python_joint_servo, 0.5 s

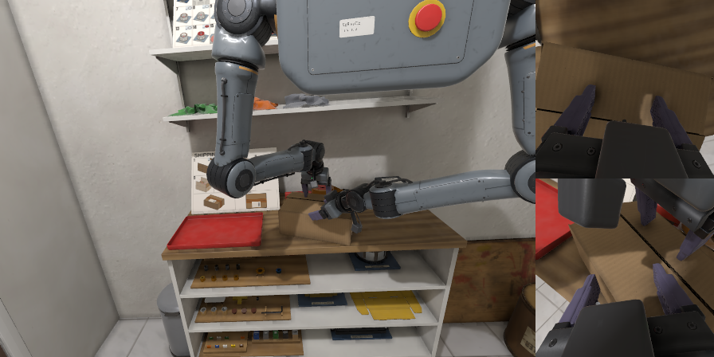R joints -8 18 -67 94 25 -17 -11, 289 95 119, 64 56 -52, 75 -61 26, 77. L joints -10 13 -30 106 6 -71 17, 397 109 131, 36 -7 -93, -18 -98 0, 80. Torso joints 699. Base. Camera -547 89 545, 92 21 -34, 20 -98 -7
right.servo_j([-0.147, 0.306, -1.173, 1.644, 0.430, -0.303, -0.199])
right.gripper.move(0.077)
left.servo_j([-0.170, 0.227, -0.530, 1.853, 0.106, -1.237, 0.291])
left.gripper.move(0.080)
torso.move(0.699)
base.move(0.000, 0.000, 0.000)

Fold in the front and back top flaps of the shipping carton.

right.servo_j([-0.271, 0.411, -1.241, 1.908, 0.560, -0.374, -0.345])
right.gripper.move(0.081)
left.servo_j([-0.137, 0.221, -0.460, 2.001, 0.082, -1.323, 0.259])
left.gripper.move(0.077)
